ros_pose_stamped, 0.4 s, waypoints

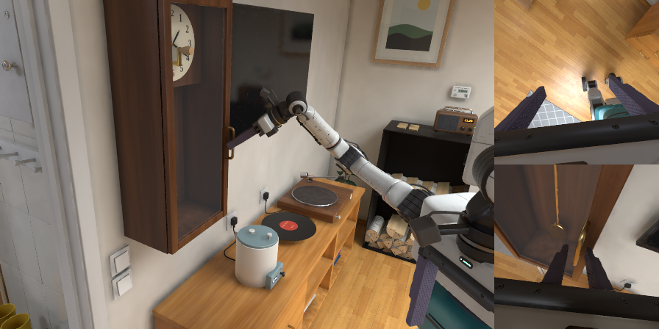R 500 -640 1302, 68 -40 -61, -51 -86 0, 34. L 406 241 1284, 0 0 -100, 0 -100 0, 128. Camera 776 512 1681, -26 -90 -36, -96 26 4
right_pose: {position: {x: 0.5005, y: -0.6401, z: 1.3023}, orientation: {x: 0.865, y: -0.235, z: 0.426, w: 0.118}}
right_gripper: {position: 0.0338}
left_pose: {position: {x: 0.4058, y: 0.2413, z: 1.2837}, orientation: {x: -1.000, y: 0.000, z: 0.000, w: 0.000}}
left_gripper: {position: 0.1280}

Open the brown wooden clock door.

right_pose: {position: {x: 0.5005, y: -0.6404, z: 1.3024}, orientation: {x: 0.868, y: -0.233, z: 0.424, w: 0.114}}
right_gripper: {position: 0.0000}
left_pose: {position: {x: 0.4061, y: 0.2413, z: 1.2837}, orientation: {x: -1.000, y: 0.000, z: 0.000, w: 0.000}}
